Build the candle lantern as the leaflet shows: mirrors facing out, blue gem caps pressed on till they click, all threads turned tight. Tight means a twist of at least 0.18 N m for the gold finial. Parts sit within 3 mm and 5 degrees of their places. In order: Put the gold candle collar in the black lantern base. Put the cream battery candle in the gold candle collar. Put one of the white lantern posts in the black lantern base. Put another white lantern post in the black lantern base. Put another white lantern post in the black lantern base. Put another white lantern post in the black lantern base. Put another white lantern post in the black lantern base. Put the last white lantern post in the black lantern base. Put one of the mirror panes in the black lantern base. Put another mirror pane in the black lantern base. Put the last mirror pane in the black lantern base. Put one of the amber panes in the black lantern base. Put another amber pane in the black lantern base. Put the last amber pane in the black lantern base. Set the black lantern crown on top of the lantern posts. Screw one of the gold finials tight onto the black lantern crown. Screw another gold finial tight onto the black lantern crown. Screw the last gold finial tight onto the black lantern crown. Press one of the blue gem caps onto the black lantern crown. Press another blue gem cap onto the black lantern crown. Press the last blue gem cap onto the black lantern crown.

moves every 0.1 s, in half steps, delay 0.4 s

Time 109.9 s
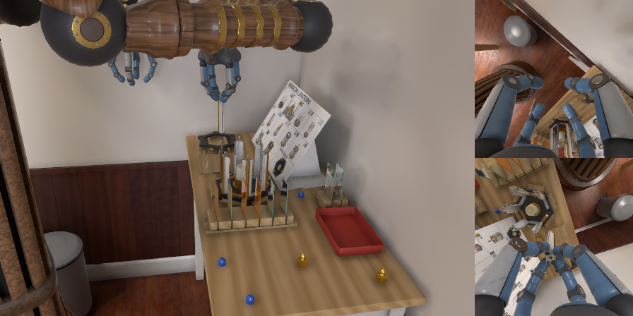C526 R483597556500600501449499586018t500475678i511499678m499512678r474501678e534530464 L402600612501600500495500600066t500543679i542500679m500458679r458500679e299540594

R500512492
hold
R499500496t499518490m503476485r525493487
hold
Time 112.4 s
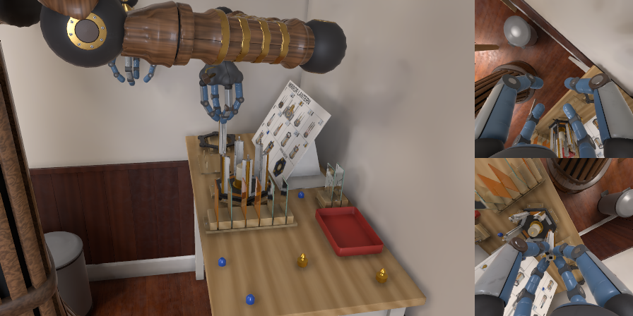C526 R484615546499600499459500591018t500475678i511500678m499512679r474500678e537541456 L402600612501600500495500600066t500543679i542500679m500458679r458500679e300540594

R499548496t498519489
R499528496t498519489
R499514496t498519489
R501508496t498519489
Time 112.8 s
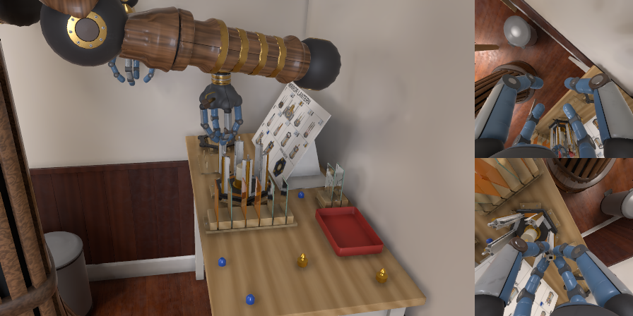C526 R484633546499600499459500591018t500475678i511500678m499512679r474500678e535550456 L402600612501600500495500600066t500543679i542500679m500458679r458500679e299540594

R501504498t498519489
R499502498t498519489
Rt498519489
Rt498519489
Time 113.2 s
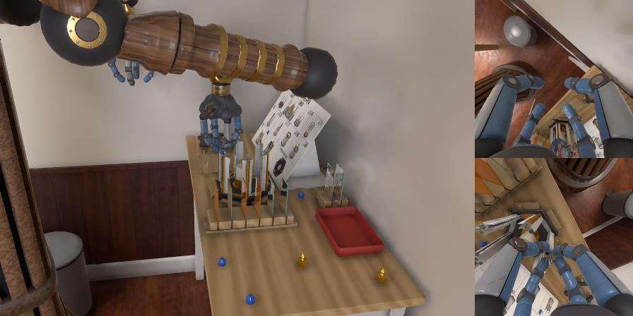C526 R484637546499600500459500591018t500475678i511500678m499512679r474500678e535553455 L402600612501600500495500600066t500543679i542500679m500458679r458500679e299540594

Rt498519489m504477485
Rt498519489
Rt499515492i485502491m503483489r520496489
R501500496t500505498i495501497m501494497r507498497
Rt500499500i501500500m499500500r499500500
Rt500499500m500501500
Rt500498500i501500500m500502500r498499500
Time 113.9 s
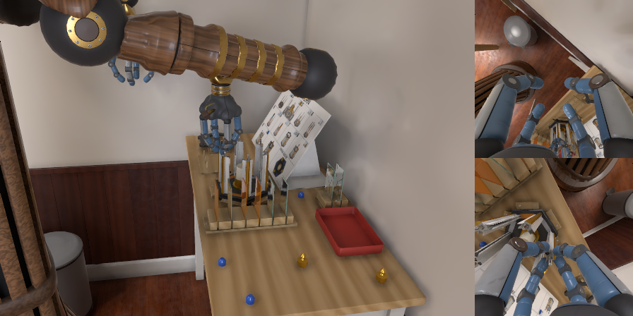C526 R484637546499600500459500591018t500474678i511500678m499512679r474500678e535553455 L402600612501600500495500600066t500543679i542500679m500458679r458500679e300540594

Ri502500500m500502500r498499500
Rt500495500i507500500m500507500r494499500
R499498498t500491500i518501500m501516500r491500500
R499494498t500493500i518501500m501517500r493500500
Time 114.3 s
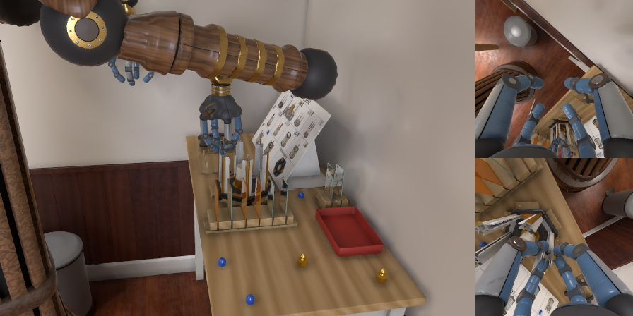C526 R484638546499600500459500591022t500472679i513499679m499514679r471501679e535553455 L402600612501600500495500600066t500543679i542500679m500458679r458500679e300540594

R499478496t500497500r497500500e503482503
R500460494t500502500i506500501r502500500
R503442480500496500500t500503500r504500500
R506434463500490500500t500503500
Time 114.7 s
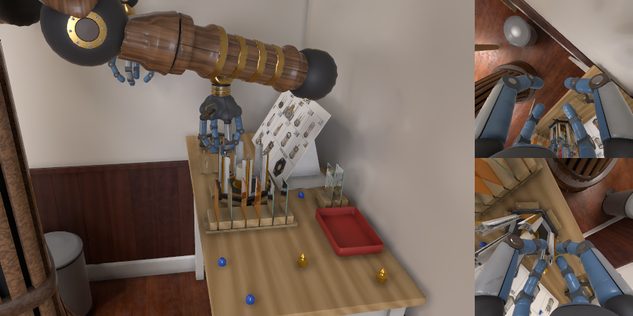C526 R484637546499600499459500591042t500464679i527500678m499526679r464500678e535553455 L402600612501600500495500600066t500543679i542500679m500458679r458500679e300540594

R511450438500482500500
R515478416500476500500e529484435
R517500403500472500500e530488420
R517510395498470501500e527494415
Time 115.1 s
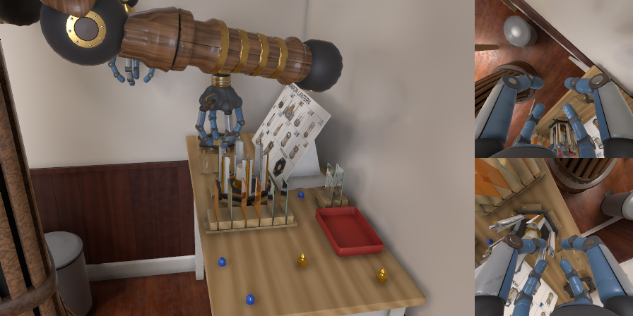C526 R485626542500600500456500590046t500467679i533500679m500532679r466500679e538547452 L402600612501600500495500600066t500543679i542500679m500458679r458500679e300540594

R517514395498472501500e523498410
R518516399498472501500e519498409
R517520403498472501500e513500411
R514522408498474501500e508498416
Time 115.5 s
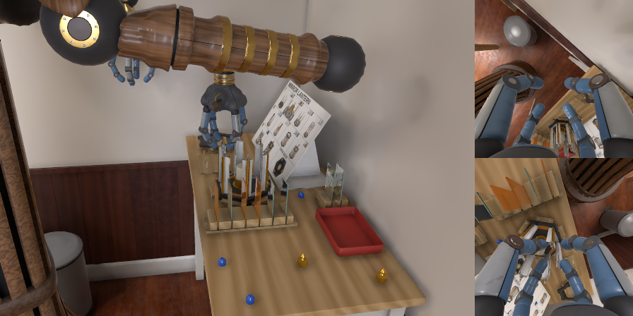C526 R489624522500600501438499579045t500467679i533500679m500532679r467500678e544544434 L402600612501600500495500600066t500543679i542500679m500458679r458500679e299540594

R512526419498478501500e506496427
R510528436498484501500
R506522463500490500500
R502512485
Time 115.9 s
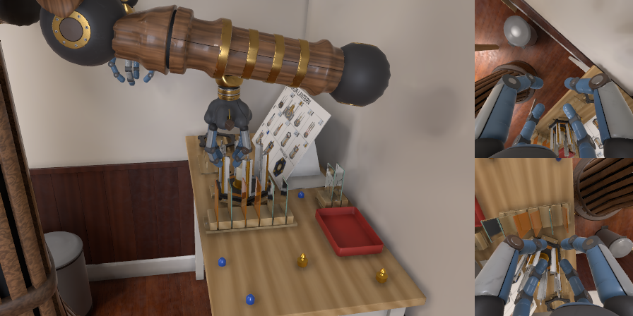C526 R492629501500600501423499564045t500467679i533500679m500532679r467500678e547543413 L402600612501600500495500600066t500543679i542500679m500458679r458500679e299540594

R501504496
hold
R499500498
hold
